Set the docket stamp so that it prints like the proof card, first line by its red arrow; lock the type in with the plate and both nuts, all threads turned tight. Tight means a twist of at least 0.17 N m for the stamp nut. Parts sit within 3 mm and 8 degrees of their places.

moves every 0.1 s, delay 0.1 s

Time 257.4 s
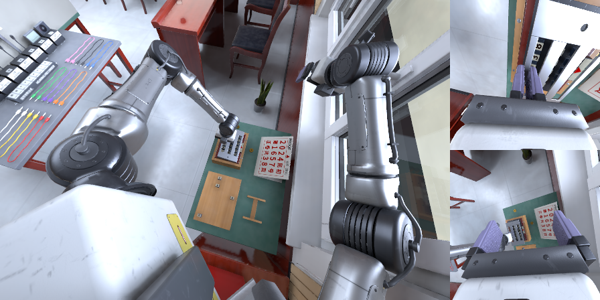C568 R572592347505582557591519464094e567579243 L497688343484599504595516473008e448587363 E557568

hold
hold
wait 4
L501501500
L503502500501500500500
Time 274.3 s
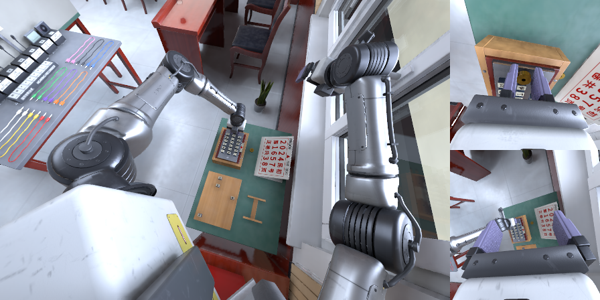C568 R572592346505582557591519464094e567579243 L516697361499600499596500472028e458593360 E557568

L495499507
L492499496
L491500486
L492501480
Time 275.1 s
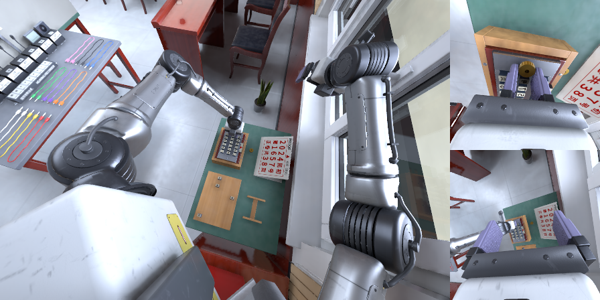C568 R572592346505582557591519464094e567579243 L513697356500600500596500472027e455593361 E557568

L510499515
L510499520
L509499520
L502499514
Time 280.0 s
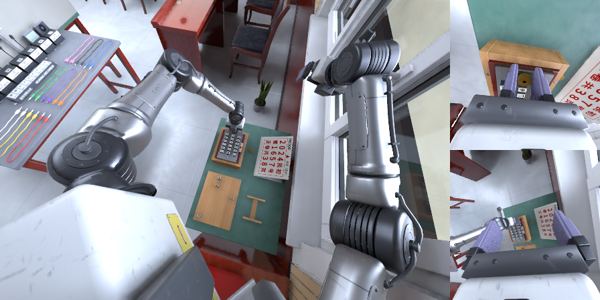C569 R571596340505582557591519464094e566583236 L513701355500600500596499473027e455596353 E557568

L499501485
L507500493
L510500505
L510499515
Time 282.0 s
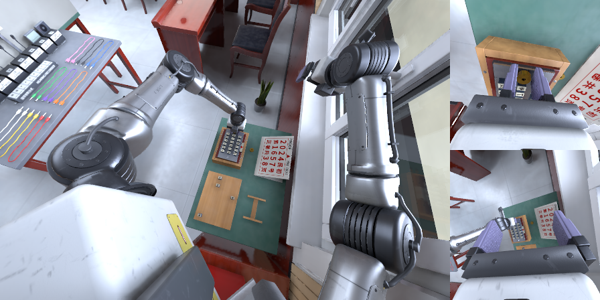C569 R571596340505582557591519464094e566583236 L514701355499600499596501473028e457597353 E557568

L492499497
L491500485
L491501479e497497501
L492502478e499496501
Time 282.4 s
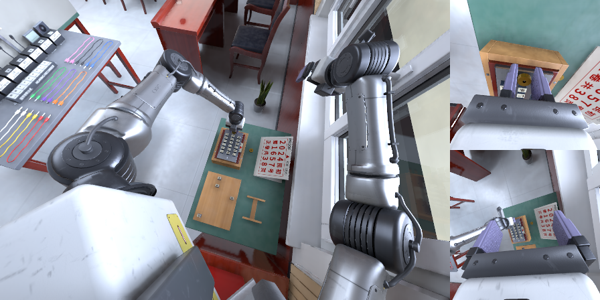C568 R572591347505582557591519464094e567579243 L514696362501600500596499472027e455592361 E557568

L499502484
L506501491
L510500504
L510499515
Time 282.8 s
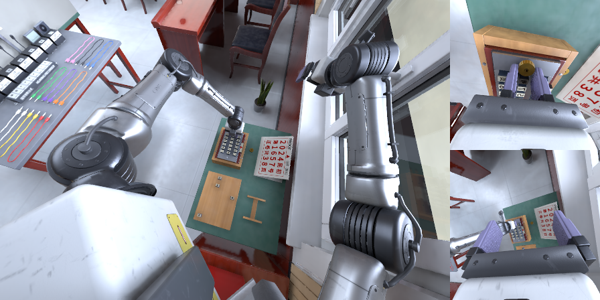C568 R572592346505582557591519464094e567579243 L513697356500600500596500472027e457592361 E557568

L510499521
L510498522500500499503
L505498514
L501498506501499499500
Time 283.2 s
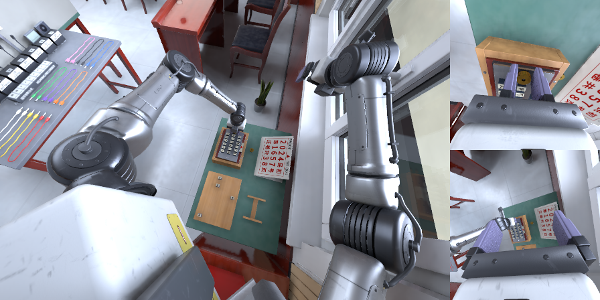C568 R572592346505582557591519464094e567579243 L516697362499600499596501472028e459593360 E557568

L497500500501494499500
L495501498500487500500
L496500499500483500500
L498500500500481500500
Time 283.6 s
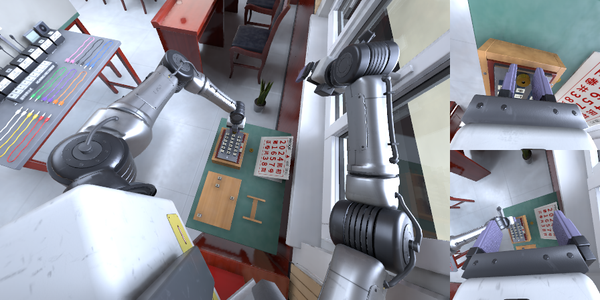C568 R572592346505582557591519464094e567579243 L515697363500600500598500481030e457593360 E557568

L498500500500481500500
L498500499500481500500e499500500
L498500500500481500500
L499500500500481500500
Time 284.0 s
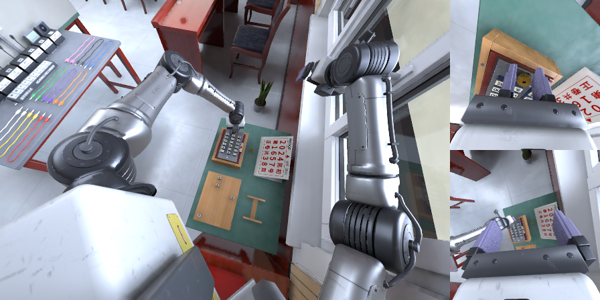C568 R572592346505582557591519464094e567579243 L514697363500600500600500508030e456593360 E557568

L498500500500483500500
L499500499500487500500
L499500500500493500500
hold
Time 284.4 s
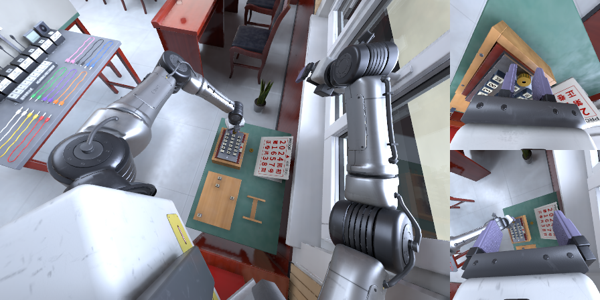C568 R572592347505582557591519464094e567579243 L513697363500600500595500532030e455594360 E557568

hold
L500500500500500500492
hold
hold
hold
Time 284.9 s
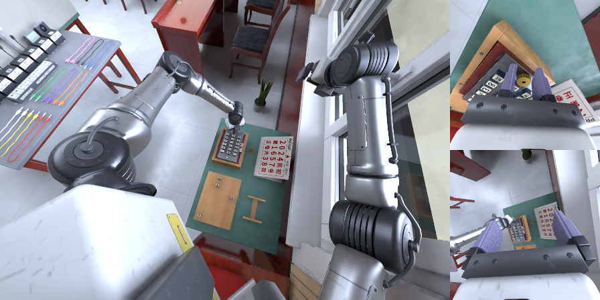C568 R572592347505582557591519464094e567579243 L513697363500600500594500534028e455594360 E557568

L500500500500500500492
hold
L500500500500500500492
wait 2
L501500500500507500500
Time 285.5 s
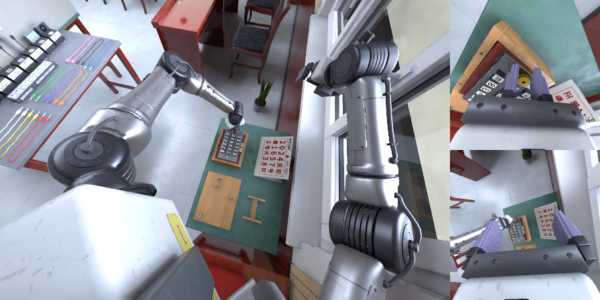C568 R572592347505582557591519464094e567579243 L513697363500600500594500534024e455594360 E557568

L501500500500515500500e504497501
L502500500500519500500
L502500500500519500500
L502500500500519500500
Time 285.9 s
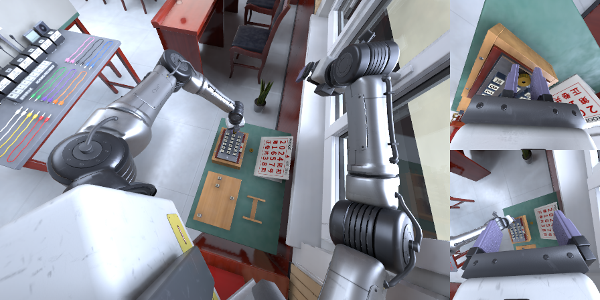C569 R571596340505582557591519464094e566583236 L513701356500600500598500519024e455597353 E557568

L502500500500518500500
L502500500500518500500
L502500500500517500500
L501500500500511500500
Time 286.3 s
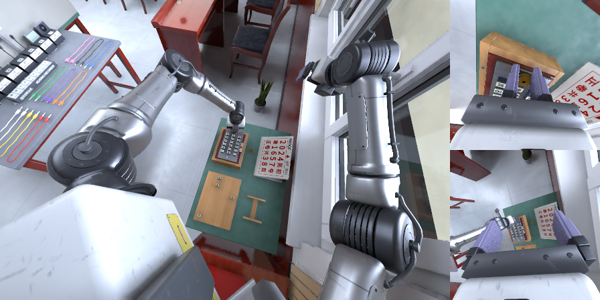C569 R571596340505582557591519464094e566583236 L513701356500600499600500493023e456597353 E557568

hold
hold
L501500500500508500500
L502500500500516500500
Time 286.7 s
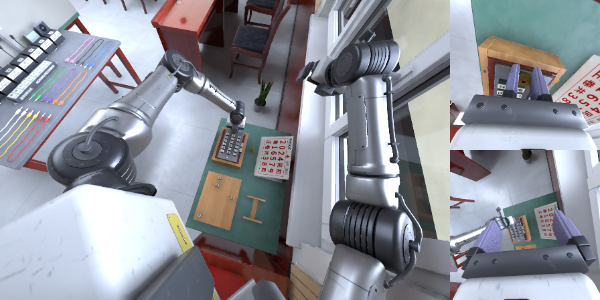C569 R571596340505582557591519464094e566583236 L514701356500600499599500484023e456597353 E557568

L502500500500519500500
L502500500500518499500e504497500
L501500500500512499500
hold
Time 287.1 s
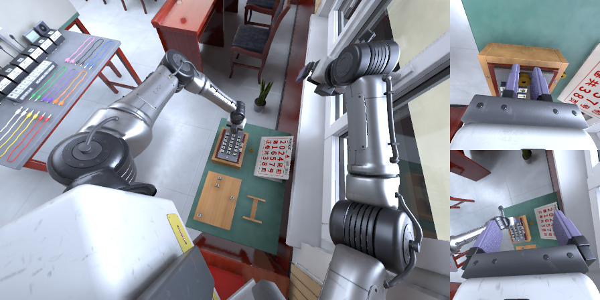C569 R571596340505582557591519464094e566583236 L514701356500600499593500462023e457597353 E557568

hold
hold
L501500499500508500500
L501500499500516500500
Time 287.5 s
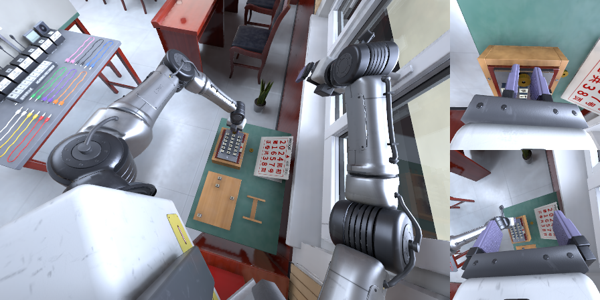C568 R572592347505582557591519464094e567579243 L516697363500600499591499458023e458592360 E557568

L502500499501519500500
L502500499501518500500
L501500499500512500500
hold
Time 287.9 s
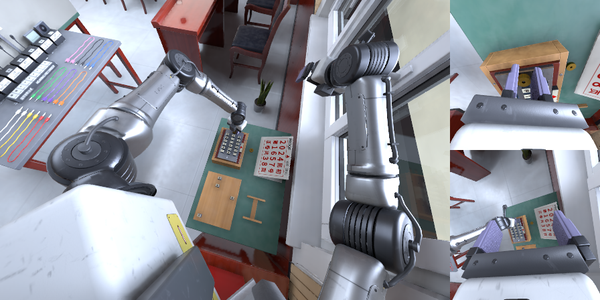C568 R572592347505582557591519464094e567579243 L516697363500600500578500437024e459592360 E557568

hold
hold
L500500500500501500510
L500500500500501500507
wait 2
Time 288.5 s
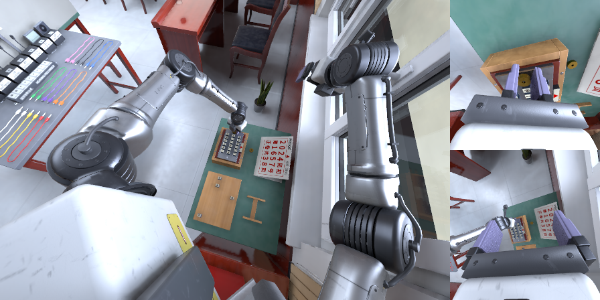C568 R572592347505582557591519464094e567579243 L516697362500600500576500435026e459592360 E557568

hold
hold
hold
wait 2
L500492500
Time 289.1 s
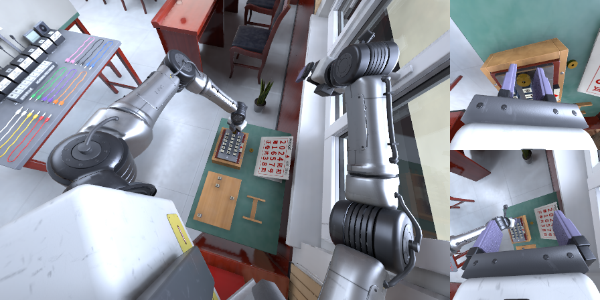C568 R572592347505582557591519464094e567579243 L516697362500600500576500435031e459592360 E557568

L500484499500500500504
L501478499500499500500
L503478497500498500500
L512487488500494500500
